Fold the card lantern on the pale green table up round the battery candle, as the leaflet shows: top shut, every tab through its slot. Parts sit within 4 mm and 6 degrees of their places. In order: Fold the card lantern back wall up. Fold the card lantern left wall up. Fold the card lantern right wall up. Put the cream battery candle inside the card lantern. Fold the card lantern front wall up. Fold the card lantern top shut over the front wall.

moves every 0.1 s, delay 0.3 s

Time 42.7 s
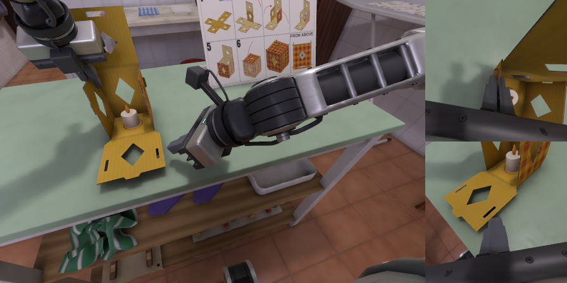C546 R483568311427564524531500595000e591519311 L436551345487591538595500532002e400496265

R484505492500495500500
R484486496500498500500e483486507 L500500498503500501500
R487470502e487471501 L501501495505500502500
R489464512 L502501493507499502500
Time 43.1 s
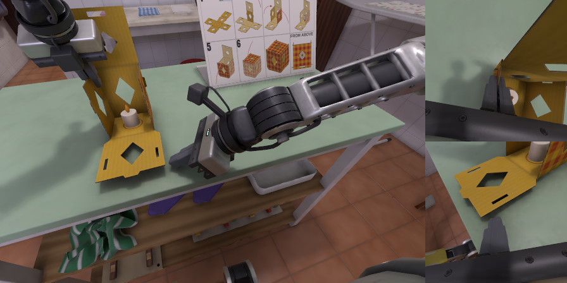C546 R482574307424564508511500599000e594520310 L436551345487592537595500532002e401496266

R488466520 L502501494506499502500
R484469526 L502501496504500501500
R480474528 L501501498503500500500
R478481528 L501501499
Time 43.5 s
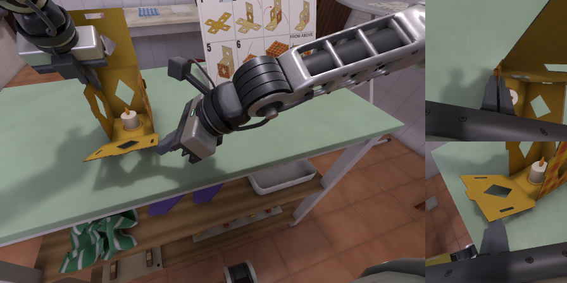C546 R476563309424564508510500599000e588512311 L436552343485588544595500532002e399495264

R478488526
R482494521
R486497515
R493500512 L500500500
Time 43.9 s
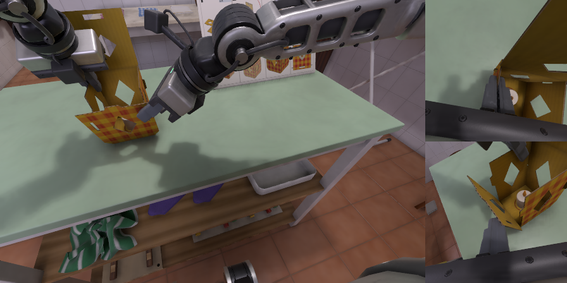C546 R468553321424564508510500599000e582506312 L437552342484587548595500532002e398495263

R496500509
R498500505
R500500503
R504497499500500500500 L501500500500500500500
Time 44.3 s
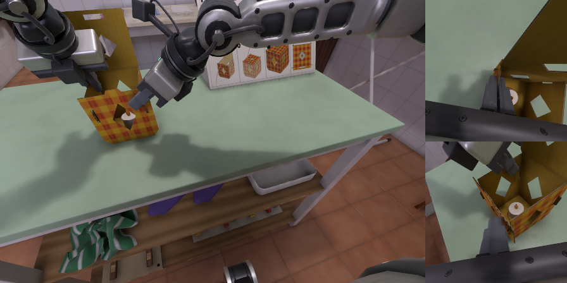C546 R463552327424564508510500599000e576508315 L437552342484587547595500532002e398495263

R510493498500499500500 L501500499500500500513
R516482500500497500500
R518473506500495500500 L500500500
R516467515500494500500
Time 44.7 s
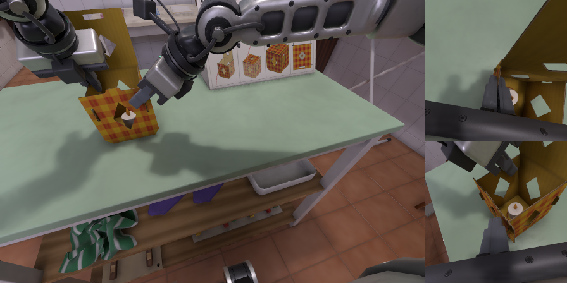C546 R464551327424564507510500600000e577508315 L437552342484587547595500533004e398495263

R511467523500493500500
R502472532500493501500 L500500499501500500500
R494478538500493502500e478505509 L501499497503500501500
R490483541500493502500e470504510 L504496490509500503500
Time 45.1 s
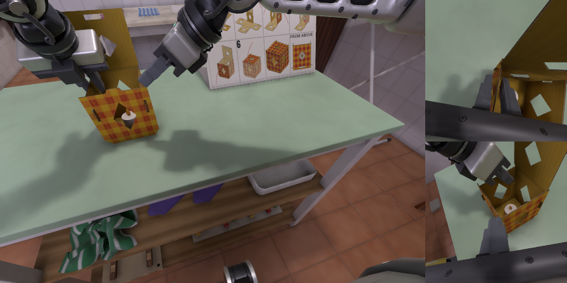C546 R471539332423564502503500600000e583510313 L437552342484587547595500533015e398495263

R489483541500493503500 L507492483515500505500
R488484540500493503500 L508491479517500506500
R487485538500494502500 L507492480517500506500
R481489529501494502500 L506494485513500504500
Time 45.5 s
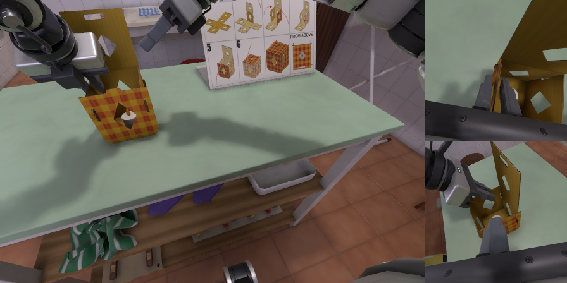C546 R469530348422562493492501600000e575512316 L438551339481581555595500532015e397494261

R474492517501495502500 L504495491508500502486e501495496
R470496505500497502500 L502498496504500501500
R471498496500499501500 L501500498501500501500
R481500495
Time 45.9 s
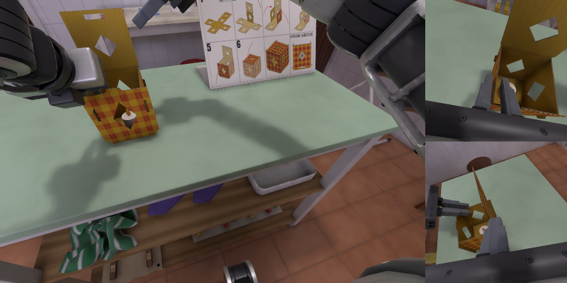C546 R462524361421559485481500598000e555513319 L441547332476566571595499532015e395492256

L500500500
hold
hold
R504499488
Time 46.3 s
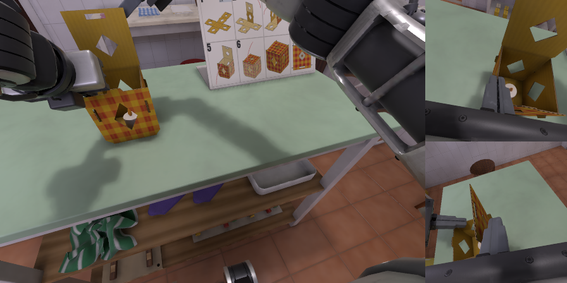C546 R452524360421559483479500598000e541512317 L441547331475564573595500532001e396491256

R508499474
R511503468
R511510469
R509517473
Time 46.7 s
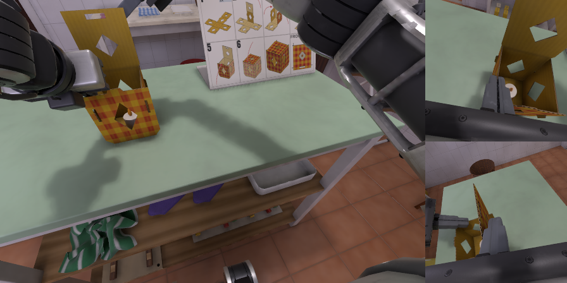C546 R453523357421559483480500598000e544512318 L441547331475564572595500532001e396491256

R508520478
R505520484
R503519491e510504500
R502515496
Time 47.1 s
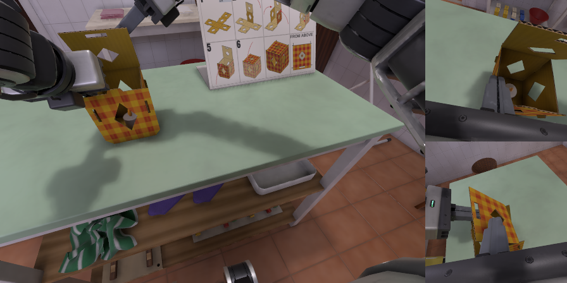C546 R457528345421558484480500598000e560514319 L441547331475564572595500532001e396491256

R501509498 L500500500500500500511
hold
L500499499
R500500501 L502493492
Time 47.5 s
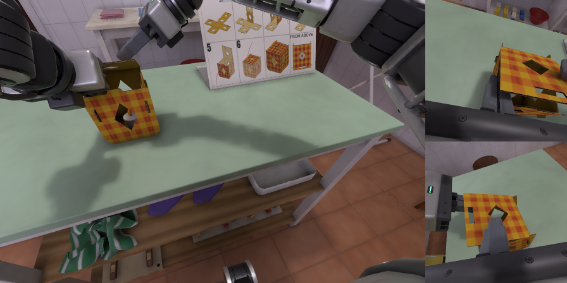C546 R458535341421558483480500598000e566516319 L441547331475565572595500532004e396491256

L505485483500500500508
R500502500 L506476472
R500504499 L503472466500500500517
R500508498 L491478474500501500500e487497469
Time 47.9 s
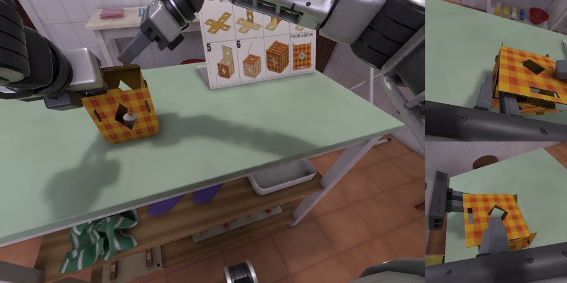C546 R458536341421558483480500598000e566517319 L442545329475565572595500532021e396490255

R501511498 L478487487500503500516
R501513498 L471492494500504500500
R500512498 L470492494500504500517
R500510499 L470492494500504500500
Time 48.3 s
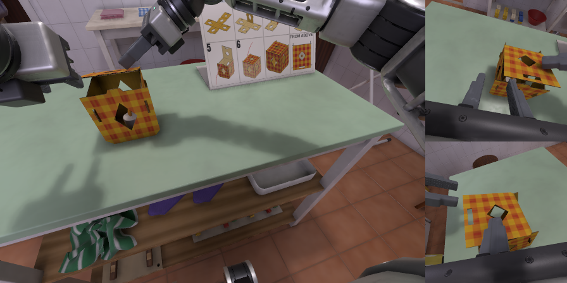C546 R458538341421558483479500598000e566518319 L440535318476564573595500531051e392487245

R500508500 L471493495500503500500
R500506500 L481496497500502501500
L492498499
L499500500500500500500
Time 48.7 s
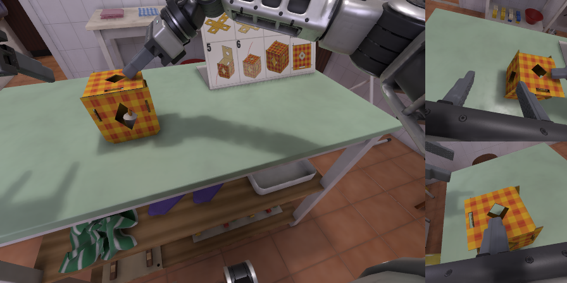C546 R459542340421558483480500598000e567520320 L428532315481564574597499525070e382497231

hold
R500502500
R502499501
R505494502500500499517
R512487503500502499500
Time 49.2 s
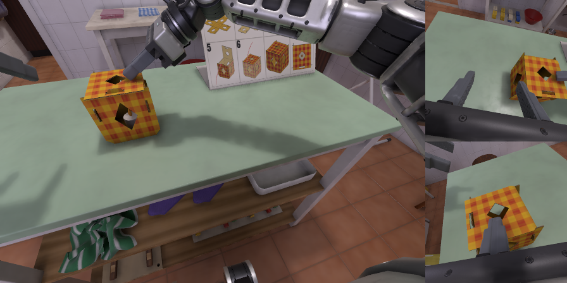C546 R459543340420558483480500598000e568521320 L424531314482564575597500524070e380502227

R521482504500504498540
R529482506501506497526
R533483507501507497530
R535483507500508496500
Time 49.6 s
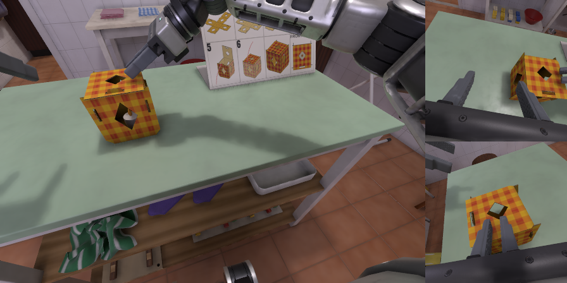C546 R461540341421559484481500598017e569519319 L424531314482564575597500524070e380502227

R533484506500507496500
R521490504500505498500
R508496502500502499500
hold
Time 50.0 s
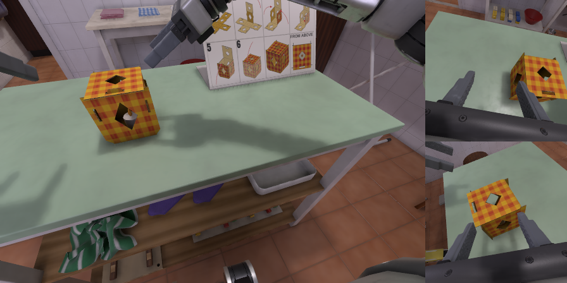C546 R475533343422563493491500600070e580514315 L424531314482564575597500524070e380502227

R500500500
hold
hold
hold
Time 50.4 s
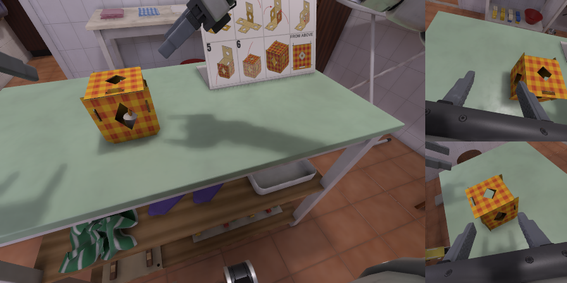C546 R480530344423564496495500600070e584512314 L424531314482564575597500524070e380502227

hold
hold
hold
hold
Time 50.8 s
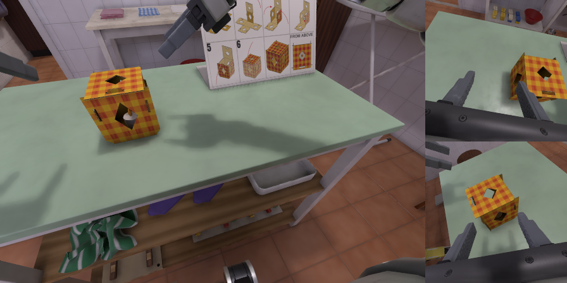C546 R480530344424564496495500600070e584512313 L424531314482564575597500524070e380502227

hold
hold
hold
hold
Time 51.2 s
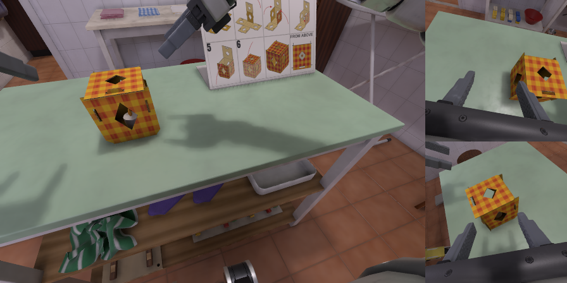C546 R480530344424564496495500600070e584512313 L424531314482564575597500524070e380502227

done
